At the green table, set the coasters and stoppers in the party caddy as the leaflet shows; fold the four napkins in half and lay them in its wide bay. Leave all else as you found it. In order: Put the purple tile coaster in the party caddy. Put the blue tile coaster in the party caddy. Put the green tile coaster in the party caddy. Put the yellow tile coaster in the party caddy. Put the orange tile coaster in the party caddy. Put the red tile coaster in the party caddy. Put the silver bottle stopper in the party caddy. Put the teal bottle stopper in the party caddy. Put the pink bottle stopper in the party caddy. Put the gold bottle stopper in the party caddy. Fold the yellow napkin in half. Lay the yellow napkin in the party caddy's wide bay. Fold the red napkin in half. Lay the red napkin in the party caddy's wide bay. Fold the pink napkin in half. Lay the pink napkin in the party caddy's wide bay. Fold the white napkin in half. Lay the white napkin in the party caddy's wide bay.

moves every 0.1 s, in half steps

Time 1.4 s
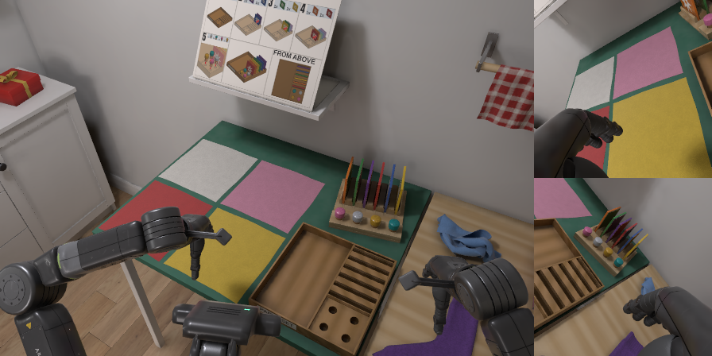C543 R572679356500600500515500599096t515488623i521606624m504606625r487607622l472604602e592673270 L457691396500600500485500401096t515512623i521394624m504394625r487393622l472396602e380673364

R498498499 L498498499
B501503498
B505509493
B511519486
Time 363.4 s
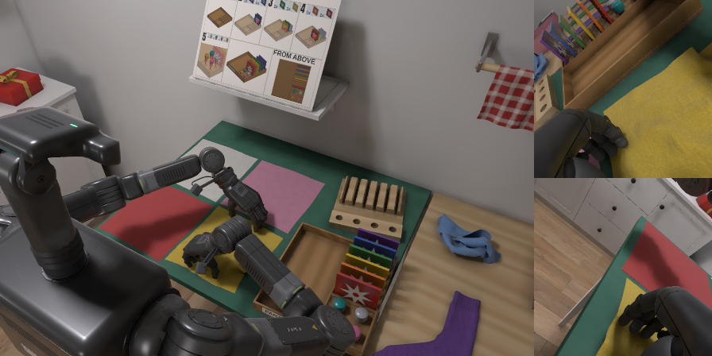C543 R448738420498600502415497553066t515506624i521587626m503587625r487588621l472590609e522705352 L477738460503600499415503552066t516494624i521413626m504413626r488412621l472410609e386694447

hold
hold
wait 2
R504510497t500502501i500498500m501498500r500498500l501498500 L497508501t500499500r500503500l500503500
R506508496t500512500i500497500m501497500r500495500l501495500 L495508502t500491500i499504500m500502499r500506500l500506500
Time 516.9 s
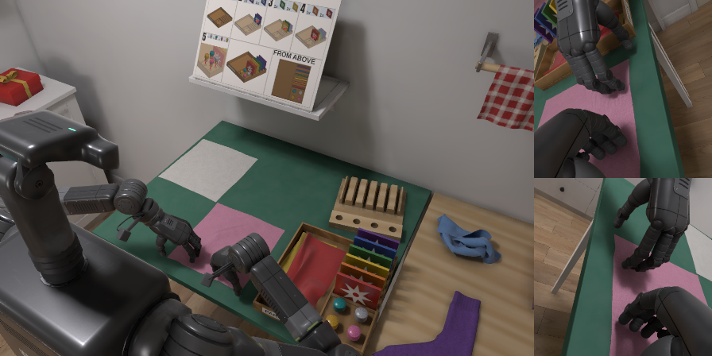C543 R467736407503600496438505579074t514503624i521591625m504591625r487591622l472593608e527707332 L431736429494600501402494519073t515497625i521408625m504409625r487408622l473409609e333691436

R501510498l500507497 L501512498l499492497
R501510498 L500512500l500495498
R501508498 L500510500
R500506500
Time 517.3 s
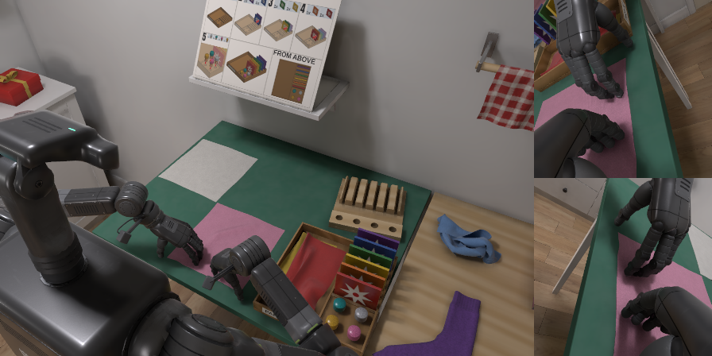C543 R467738407503600496438505578090t514494624i521599625m504599625r487599622l472600605e527707331 L431738429496600501402495520089t515506624i521401625m504402625r487400622l472401605e333692435

L498506499
R500504500m500501501 L501506498m500498501
R500504500
R497504501 L504506497m500497501
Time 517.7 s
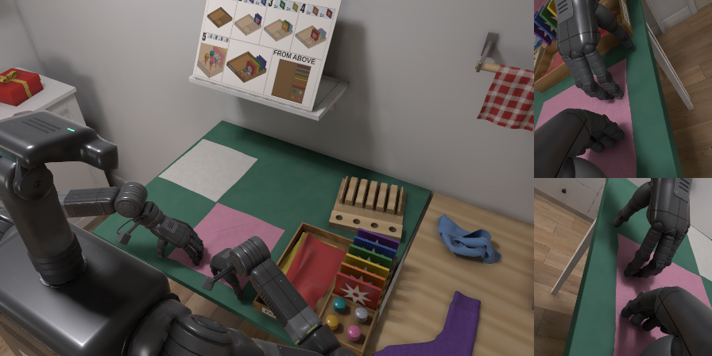C543 R467738407503600497438504578089t514494624i521599625m504598625r487599622l472600605e527707331 L431738429496600501402496520089t515506624i521401625m504403625r487400622l472400605e332692435

R495504502 L504506495
R495504502 L507506494m501495501
R494504504m500505500 L507506494m501493500
R494504504 L505506494m501491500
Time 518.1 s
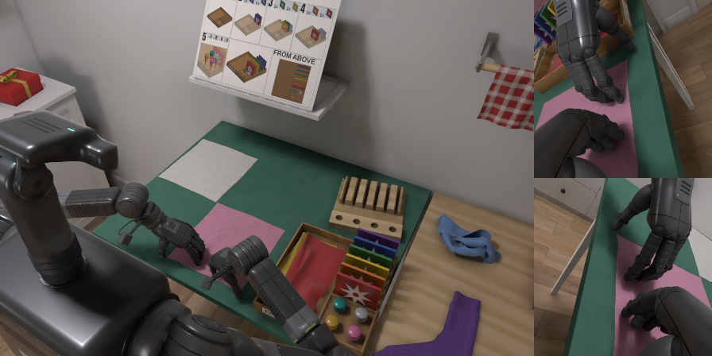C543 R466738408503600497438504578088t514494624i521599625m504595625r487599622l472600605e526708332 L432738428496600502402496519087t515506624i521401625m504406625r487400622l472400605e333692435

R495504502m500508500 L505506494m501489500
R495504502 L508506493m501488500
R492504503m501510500 L508506493m501487500
R491504505m501510500 L508506493m501486500
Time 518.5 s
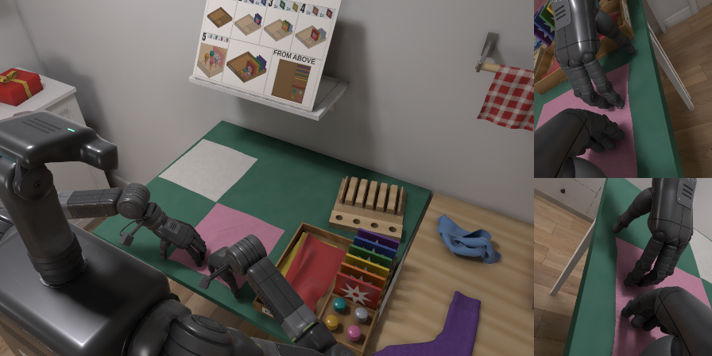C543 R464738408503600497438504578088t514494624i521599625m503596625r487599622l472600605e526708333 L433738428496600502402496519088t515506624i521401625m504405625r487400622l472400605e335693436

R492504503m501511500 L508506493m501486500
R494504504 L508508493m502486499
R494506504m502510500 L508508493
R494506504m502510500 L508508493m502486499
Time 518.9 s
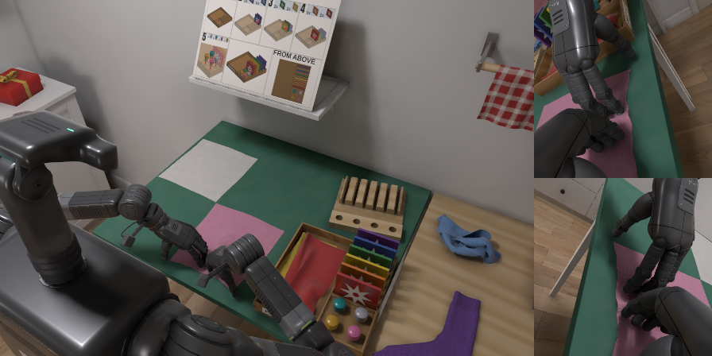C543 R463738409503600497438504578089t514494624i521599625m504598625r487599622l472600605e525709334 L434738427497600502402496519089t515506624i521401625m504401625r487400622l472400605e336694436

R492506503 L508506493m501487499
R492506503 L508506493
R494506504 L507506494
R495506502 L506506496
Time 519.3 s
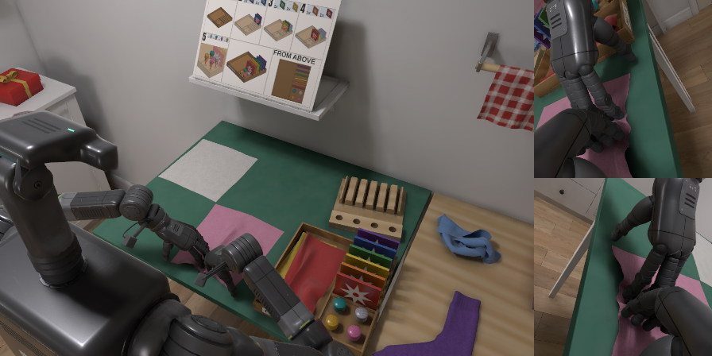C543 R462737409503600498438504579089t514494624i521599625m504598626r487599622l472600605e524709335 L435738426496600501402496519090t515506624i521401625m504399625r487400622l472400605e337695436

R495506502m502510499 L504506495m501490499
Lm501490499
L504506495m501491499
Rm502511498
Ri499501500
Rm502512498
Lm501491499
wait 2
R495504502i501500500m502512498 Lm501492499
R495502502 L504504495
R495498502 L504500495
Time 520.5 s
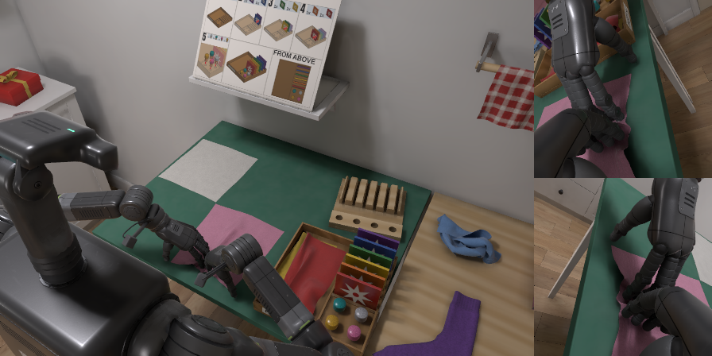C543 R462738409503600498439504579090t514494624i521599625m504599625r487599622l472600605e524709335 L435738426497600501402497519090t515506624i521401625m504400625r487400622l472400605e337695436

R495494502m502512498 L504494495
R496488503 L504488497
R498482504 L503482499m501495499
R500474500m501506498 L500476500
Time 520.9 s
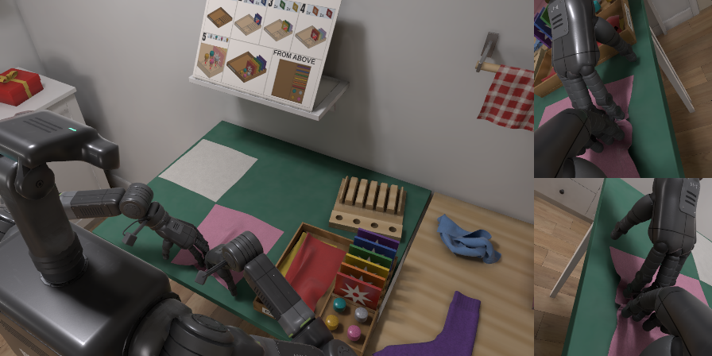C543 R463736410503600496439505579093t514494624i521599625m505606625r487599622l472600605e525709336 L435736426496600501402496519092t515506624i521401625m504396626r487400622l472400605e337694436

R504470497m501503498 L496472503m502498498
R508470497m501501499 L496470505m502500499
R512470499m500498500 L495470506m501502499
R516474503m499493501 L498474514m499505501
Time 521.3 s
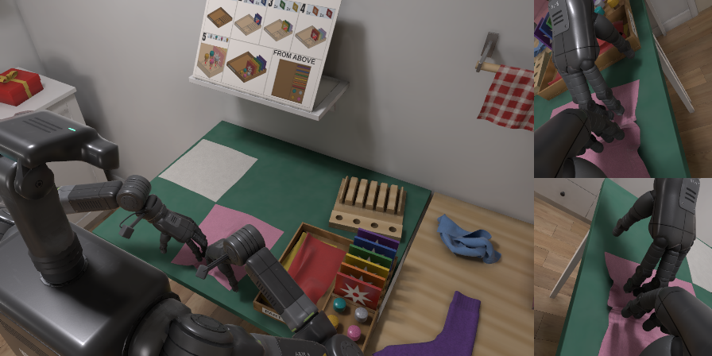C543 R464730409503600496438505578094t514495624i521599625m505608624r487599622l472600605e526706337 L434730428495600501402495520092t515506624i521401625m506395624r487400622l472400605e337692438

R519480511m499492501 L503480521m499505501
R525488527m499494501 L512486535m499504501
R531494543 L522494548
R535500552 L529500556
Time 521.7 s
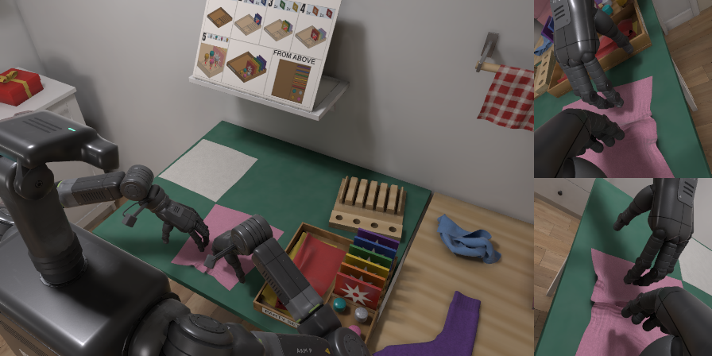C543 R469728415503600496438505578090t514495624i521599625m504600625r487599622l472600605e528704340 L436728434495600501402495520090t515506624i521401625m504400625r487400622l472400605e339690440

R537502553 L531502556
R536502555 L530502558
R535500556 L532500559
R535502556 L532500559
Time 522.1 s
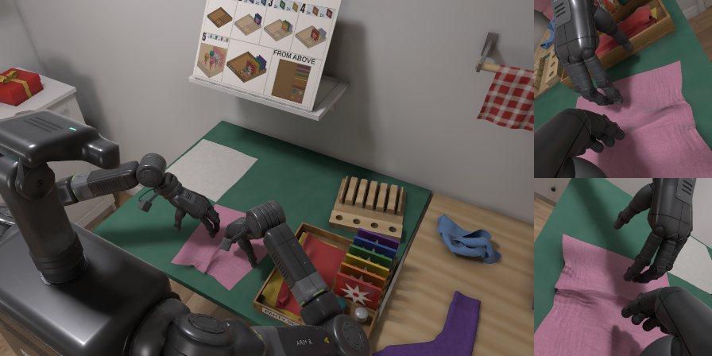C543 R477728426503600496438505578090t514495624i521599625m504600625r487599622l472600605e527702346 L443728447495600501402495520090t515506624i521401625m504400625r487400622l472400605e347691443

R538502555 L530502558
R535500552 L529502556e537494515
R535500552 L529500556
R534500554 L531500556
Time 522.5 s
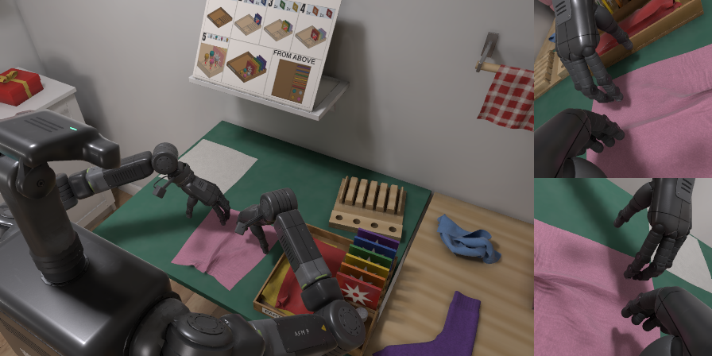C543 R484729438503600496438505578090t514495624i521599625m504600625r487599622l472600605e526699353 L449729459495600501402495520090t515506624i521401625m504400625r487400622l472400605e355690446

R536502555 L532502559
R533504551 L530502554
R530504545 L524504547
R521508530 L518506533
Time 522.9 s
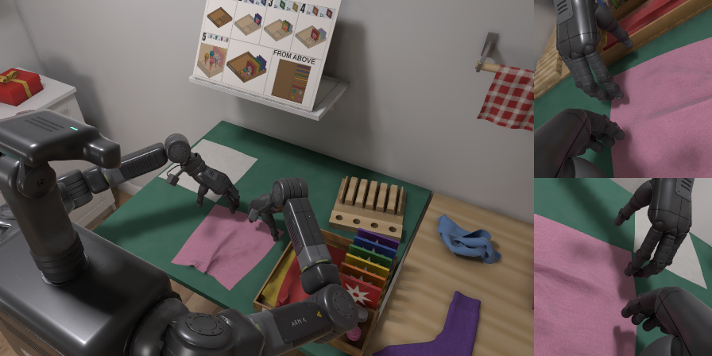C543 R491730449503600496438505578090t514495624i521599625m504600625r487599622l472600605e523696360 L455730471495600501402495520090t515506624i521401625m504400625r487400622l472400605e364690448

R512510517 L509512518
R506512505 L504512506
R502508501 L502508501
R498504499 L501502498
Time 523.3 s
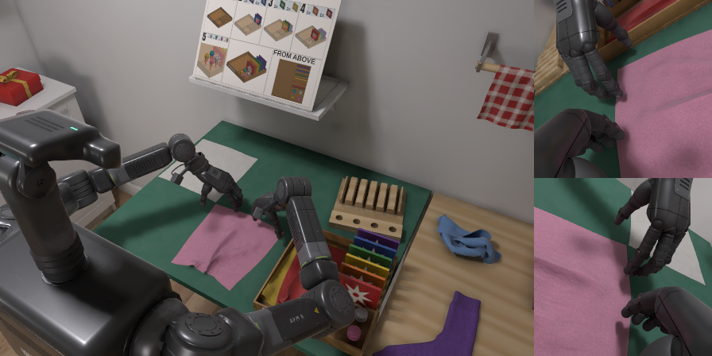C543 R493732452503600496438505578090t514495624i521599625m504600625r487599622l472600605e522696361 L457733474495600501402495520090t515506624i521401625m504400625r487400622l472400605e367690448

hold
hold
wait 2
R499500497 L499500497
R500504496 L499504497
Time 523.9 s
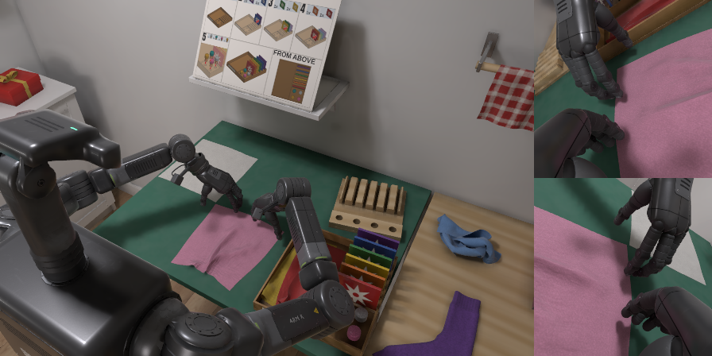C543 R493733452503600496438505578090t514495624i521599625m504600625r487599622l472600605e522696361 L457733474495600501402495520090t515506624i521401625m504400625r487400622l472400605e367690448

R500506496 L499508497
R501508498 L499510497
R501512498 L500512496
R499514497 L500514496
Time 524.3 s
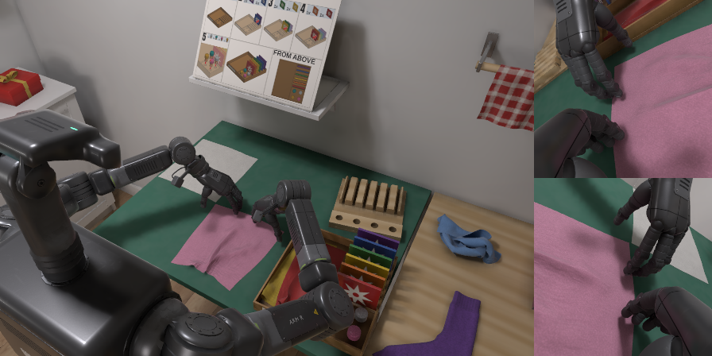C543 R493735451503600496438505578090t514495624i521599625m504600625r487599622l472600605e522697361 L457735473495600501402495520090t515506624i521401625m504400625r487400622l472400605e366691448

R500512496 L499514497
R499510497 L501512498
R499510497 L501510498
R499506497 L499508497
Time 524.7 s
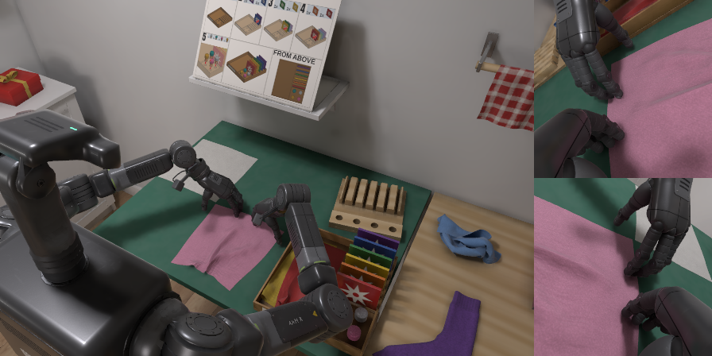C543 R493738451503600496438505578090t514495624i521599625m504599625r487599622l472600605e521698360 L457738473496600501402495520089t515506624i521401625m504402625r487400622l472400605e367692447

hold
R499504497 L499506497
R496504498 L502506496m500498501
R496504500 L503506495m499498501
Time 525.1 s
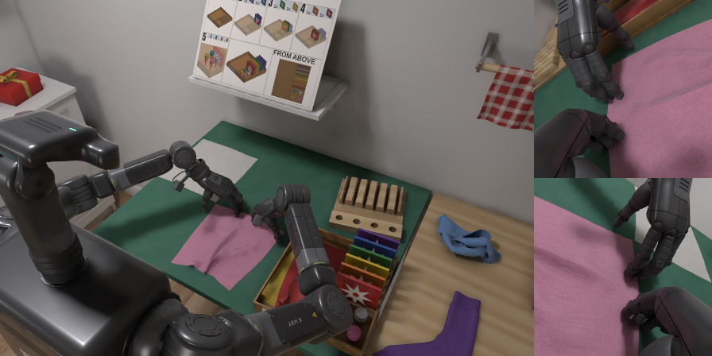C543 R493738451503600497438504578089t514495624i521599625m503598625r487599622l472600605e521698360 L457738473496600501402496520088t515506624i521401625m504403625r487400622l472400605e367693447

R493504501m501501501 L503506493
R493504501 L503506493m499496500
R493504501m501504501 L505506494m500494500
R491504500 L506506492m500493500
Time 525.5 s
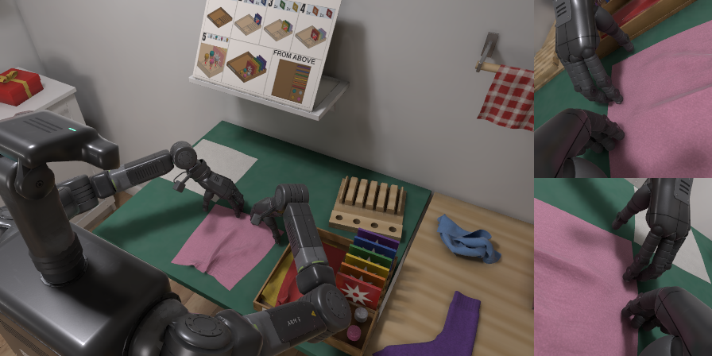C543 R492738452503600497438504579087t515494624i521599625m503594625r487599622l472600605e521698361 L458738473496600501402496519087t515506624i521401625m503406625r487400622l472400605e367693447

R491504500m501507501 L506506492m500491500
R491504500m502509500 L507506490m501490500
R491504500m502510500 L509506491m501488500
R491504500m502511500 L509506491m501487500
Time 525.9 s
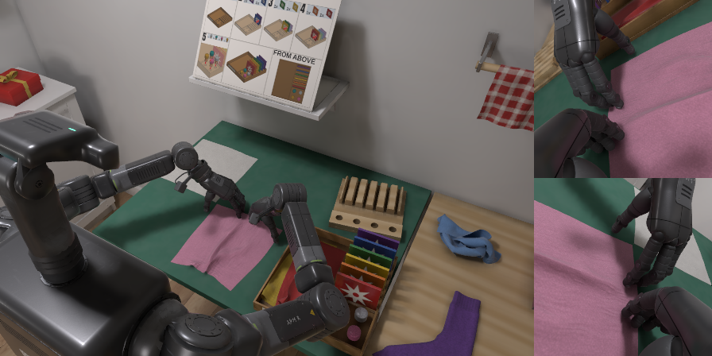C543 R491738453503600497438504578088t515494624i521599625m504596625r487599622l472600605e520698362 L459738472496600501402496519087t515506624i521401625m503405625r487400622l472400605e368693447

R491504500m502511500 L509506491m501487500
R490504502m501511500 L507506490m501486500
R490506502 L507506490m501486500
R493506501m501510499 L506506492
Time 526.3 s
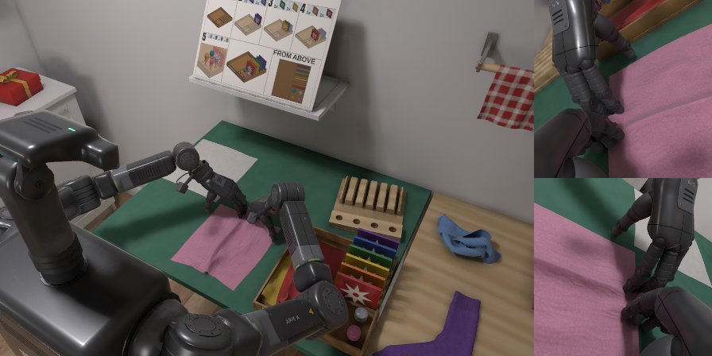C543 R489737453503600497438504578089t515494624i521599625m504598626r487599622l472600605e519698362 L460738471496600501402496519089t515506624i521401625m504401626r487400622l472400605e369693447

R494506499 L506506492m502488499
R494506499 L505508494
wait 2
Rm500507500
Rm500506500
R498504499 Lm500492500
Ri499502500
Rm500505500 L503506495
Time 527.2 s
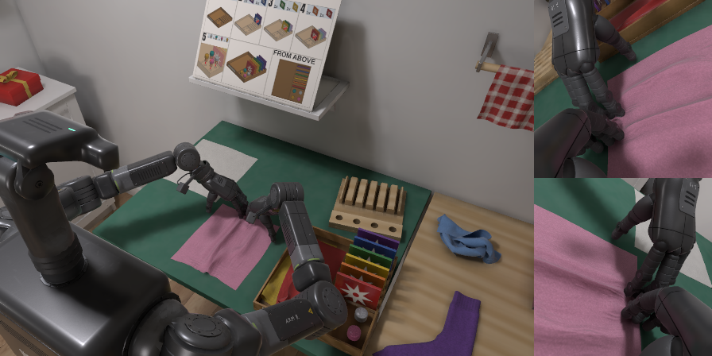C543 R489738454503600497438504578090t515494624i521599626m504601625r487599622l472600605e519698363 L461738471496600501402496519090t515506624i521401625m504399625r487400622l472400605e369693447

R498502499 L503504495m500493500
R498500499i500502499 L503502495
R498496499m500504500 L503498495
R499492497i501502499 L500494496m500494499
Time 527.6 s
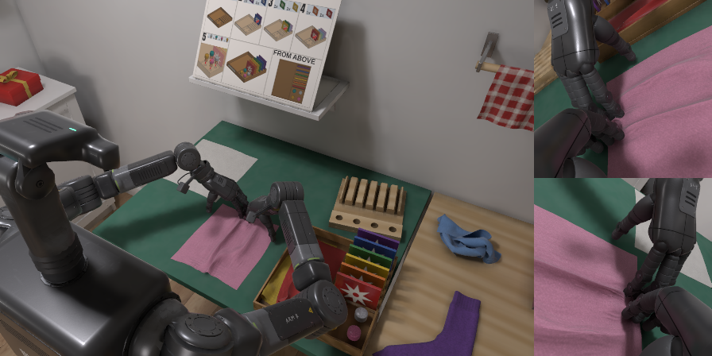C543 R489737454503600497438505578092t515494624i520599625m504603626r487599622l472600605e519698363 L461738471496600501402496519092t515506624i521401625m504397626r487400622l472400605e369693447

R499486497m500502499 L499486497m500497499
R503478495m500500499 L496478498m500500499
R505472494i500499500m500499499 L494472499m500502500
R508468493m500497500 L490470502m500504500
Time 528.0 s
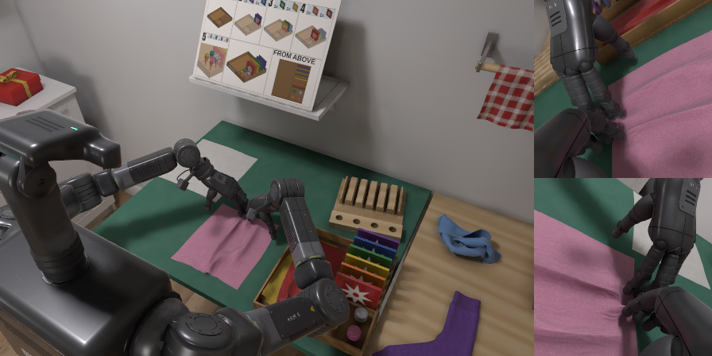C543 R489734453503600496438505578092t515494624i521600625m504604625r487599622l472600605e520697363 L460734471495600501402495520093t515506624i521401625m504395625r487400622l472400605e369692447

R509468491m500496500 L491468505m500505500
R505470489500498500500t500502500i500498500r500499500l500499501 L493470506500502500500t500498500i500502500m500503500r500501499
R496478480500496500500t500504501i500497501m500498501 L496476505500504500500t500499500i500501500r500502499l500502501
R483484470501494503500t501509501i500494501m500498501r500496500l500497501e514498484 L500484504500506500500t500494501i500504501m500502501r500504500l500504502
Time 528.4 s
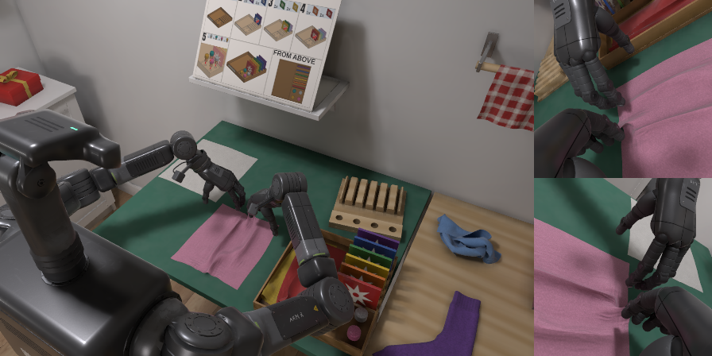C543 R490728451504600496437505577088t515496624i521598625m504600625r487599622l472598605e522695362 L459729472495600501402495521088t515504625i521402625m504399625r487401621l472400605e368689449

R470492460501490503500t500501500i500499500l500498501 L506492505499510497500t500499500i500503500m500503500r500502500l499500500
R462496454501486503500t500505500i500497500m500497500r500495500l500496502 L511496505499512497500t500497500i500505500m500505500r500505500l500503501
R456500448502486501500t500498500i500500499m500498500r500499500 L513500506499514497500m500505500l500504502
R454500447502486501500t500503500i500496500m500496500r500496500 L513500506499516497500t500497500i500504500m500505500r500505500l500505502
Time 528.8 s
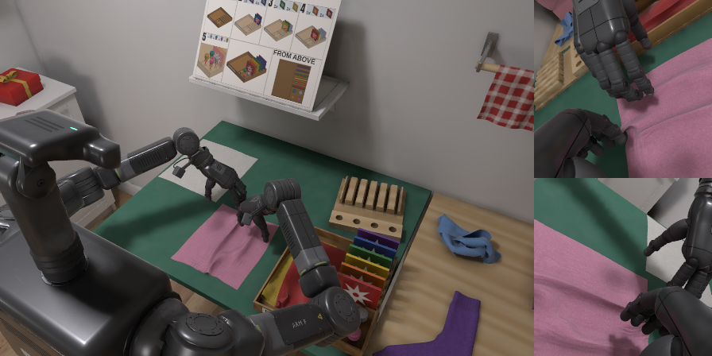C543 R483727442502600498430503572079t515501625i521594625m504597625r487594622l472595607e524697357 L461728474497600501404497529080t515501625i521407625m504404625r487406621l473407608e372688449

R451502448501486503500i500496500m500495500r500496500l500496501 L514500502499514497500t500497500i500504500m500505500r500504500
R451502453501486503500t500502499i500494500m500493500l500496502 L519500498499514497500t500497500i500504500m500505500r500505500l500503501
R453504458501488503500t500502499i500495500r500496500l500496501 L523504493501512498500t500497500i500504500m500505500r500504500
R453504464501488503500t500503500i500495500m500495500r500496500l500496501 L528504487501510498500t500497500i500505500m500505500r500505500l500504501
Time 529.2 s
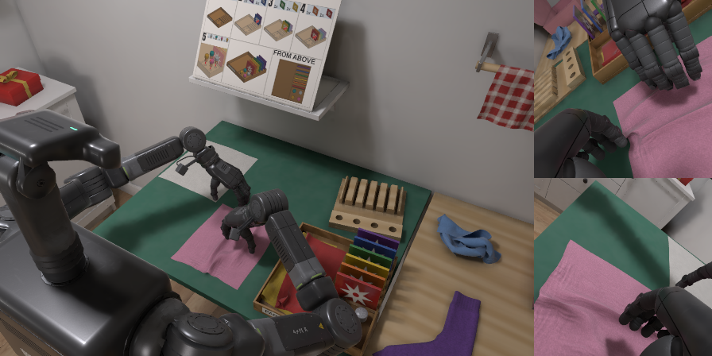C543 R473728433501600499424501565071t515503624i521588625m504590626r487590622l472590609e525700353 L464729474499600500408499539071t515497625i521412625m504410625r488412621l472410609e377688449

R451506468501488503500t500505500m500495500r500496500 L530506483499510497500m500505500r500503500
R452506471501490503500t500505500i500495500m500495500r500495500l500496500 L530504483499510497500t500495500i500504500m500505500r500504500l500504500
R450508470501490503500t500504500m500495500r500496500 L533506482499510497500t500497500m500505500
R447508466501490503500t500504500i500496500m500495500r500495500l500496500 L533506482501510498500t500495500i500504500m500505500r500504500l500504500e534494498
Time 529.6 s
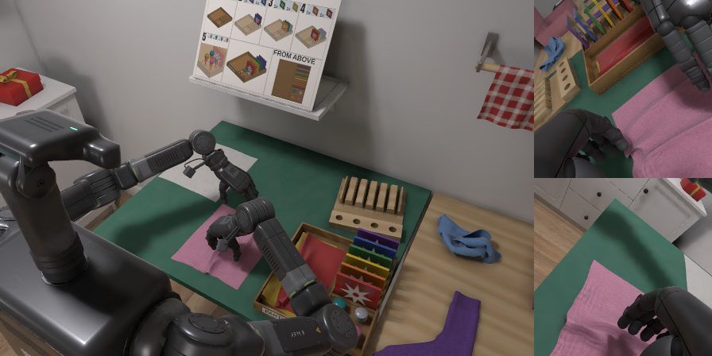C543 R463730427500600500419500559060t515509624i521583625m504584626r487584622l472584609e522704351 L471730471500600500411500545061t515493625i521417625m504416625r488416621l472415609e384688448

R449508467502490501500t500505500m500496500l500498500 L533506482501512498500t500497500
R452506471502490501500t500502500m500499500r500497500l500498500 L530504483499510497500t500497500i500503500m500503500r500503500
R464504479501492503500t500509499i500494499m500498499 L522502486498508499500t500497500
R477502487501494503500t500501500i500499500m500499500 L513500491t500497500
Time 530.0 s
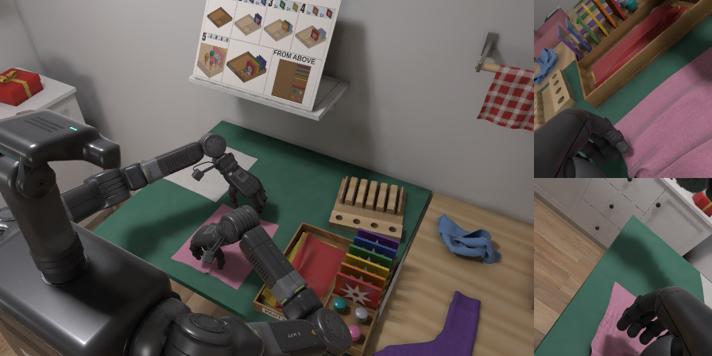C543 R453731421499600501415498553052t515513624i521579625m504581625r487580622l472582609e520706351 L477732468501600499414501551054t515489625i521420626m504420625r488420621l472418610e390688447

R490500493500498500500t500509500i500495500m500496500 Lt500497500
Rt500498500i500502500m500499500 L501500498t500496500i500503500m500502500
Rt500498500 Lt501490498i500506499m500503499
Ri500503500 Lt500499500i500499500m499500500
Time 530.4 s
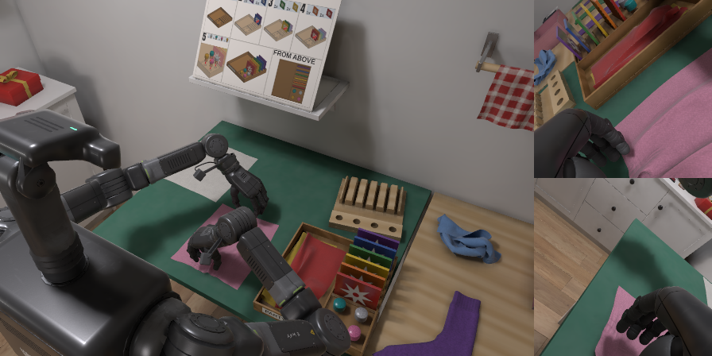C543 R452732420499600501415498552047t515516624i521578625m504579625r487580622l472582609e519707351 L478732468501600499414501552046t515484624i521424625m504422625r488420621l472418610e391687447

L499498497t500502500
hold
R499500497i500499500 L499500497i500499500l500501500
R498504499 L499502497
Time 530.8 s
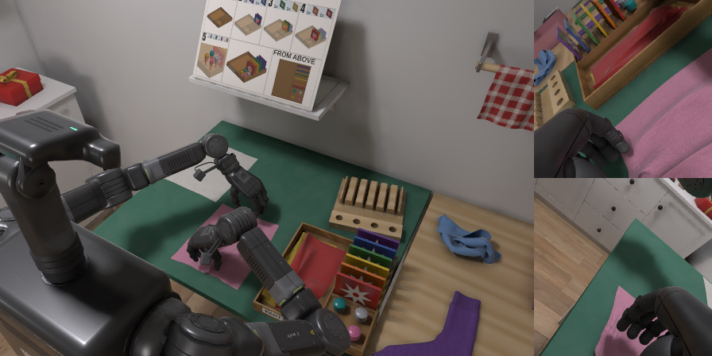C543 R452732420499600501415498552050t515515624i521579625m504579625r487580622l472582609e519707351 L478732467501600499414501552049t515485624i521421625m503421625r488420621l472418610e391688447

R498508499t500503500r500498500l500499500 L499506497t500497500i500502500m501501500r500502500l500502500
R497512501501500503500t500508499i500497500m500498500 L498512495501502498500t500492499i500504500m501502500
R497516501t500503500i500499500m500499500l500498500 L498516495t500497500i500501500m500501500
R497516501t501508499i500495500m500497500 L498514495499500497500t500501500m500501500
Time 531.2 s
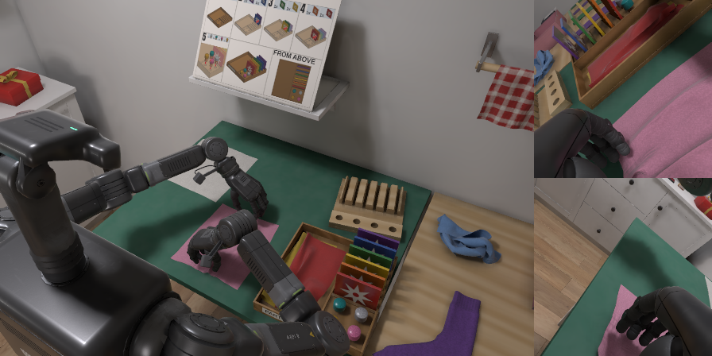C543 R451734421497600501415497552043t515520624i521577625m504578625r488578622l472581609e519708350 L478735467502600499415502552042t515480624i521423625m504422625r488422621l472420610e390689447

R497512501t500497500i501500500m500499500 L499510497i500499500
R498510499i500501500 L499508497
R501508498t500495501 L501508498
R501508498 L499508497
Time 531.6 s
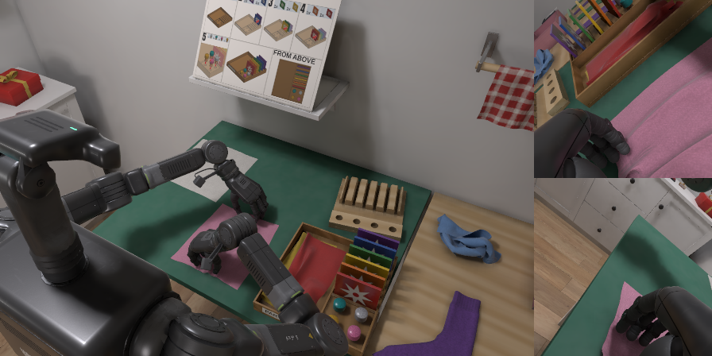C543 R451737421497600501415497552045t515517624i521577625m504577625r488578622l472580609e518709349 L478737467503600499415503552046t515483624i521422625m504423625r488422621l472420610e390690446

R501506498 L498504499
R499504497 L498502499
hold
hold
R500502500
